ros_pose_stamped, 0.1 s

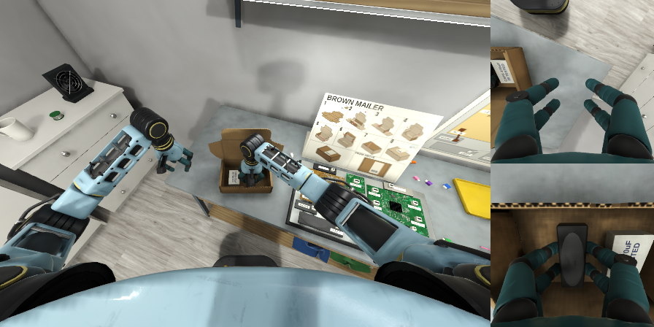R 483 -25 19, 0 0 -100, 0 100 0, 31, tips 18 -23 131, 19 24 131, -19 24 131, -19 -23 131. L 463 246 153, 9 0 -100, 0 100 0, 37, tips 18 27 131, 19 -27 131, -19 -27 131, -19 27 131. Base. Head 0 56. Camera 125 1 668, 55 0 -83, 0 -100 0
right_pose: {position: {x: 0.4834, y: -0.0254, z: 0.0190}, orientation: {x: -0.001, y: 1.000, z: 0.001, w: 0.000}}
right_gripper: {position: 0.0313}
right_thumb: {thumb_x: 0.0184, thumb_y: -0.0234, thumb_z: 0.1306}
right_index: {index_x: 0.0186, index_y: 0.0242, index_z: 0.1309}
right_middle: {middle_x: -0.0186, middle_y: 0.0240, middle_z: 0.1307}
right_ring: {ring_x: -0.0186, ring_y: -0.0235, ring_z: 0.1306}
left_pose: {position: {x: 0.4627, y: 0.2461, z: 0.1533}, orientation: {x: 0.001, y: 0.999, z: 0.000, w: 0.044}}
left_gripper: {position: 0.0373}
left_thumb: {thumb_x: 0.0181, thumb_y: 0.0266, thumb_z: 0.1310}
left_index: {index_x: 0.0186, index_y: -0.0269, index_z: 0.1312}
left_middle: {middle_x: -0.0186, middle_y: -0.0271, middle_z: 0.1314}
left_ring: {ring_x: -0.0186, ring_y: 0.0268, ring_z: 0.1310}
base: {forward: 0.0000, left: 0.0000, turn_left: 0.000}
head: {pan: -0.002, tilt: 0.980}

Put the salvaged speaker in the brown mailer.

right_pose: {position: {x: 0.4835, y: -0.0259, z: 0.0191}, orientation: {x: -0.001, y: 1.000, z: 0.001, w: 0.000}}
right_gripper: {position: 0.0176}
right_thumb: {thumb_x: 0.0184, thumb_y: -0.0210, thumb_z: 0.1296}
right_index: {index_x: 0.0186, index_y: 0.0197, index_z: 0.1294}
right_middle: {middle_x: -0.0186, middle_y: 0.0196, middle_z: 0.1292}
right_ring: {ring_x: -0.0186, ring_y: -0.0195, ring_z: 0.1292}
left_pose: {position: {x: 0.4626, y: 0.2459, z: 0.1534}, orientation: {x: 0.001, y: 0.999, z: 0.000, w: 0.044}}
left_thumb: {thumb_x: 0.0181, thumb_y: 0.0276, thumb_z: 0.1305}
left_index: {index_x: 0.0186, index_y: -0.0274, index_z: 0.1314}
left_middle: {middle_x: -0.0186, middle_y: -0.0270, middle_z: 0.1314}
left_ring: {ring_x: -0.0186, ring_y: 0.0270, ring_z: 0.1314}
base: {forward: 0.0002, left: 0.0002, turn_left: 0.000}
head: {pan: -0.005, tilt: 0.979}
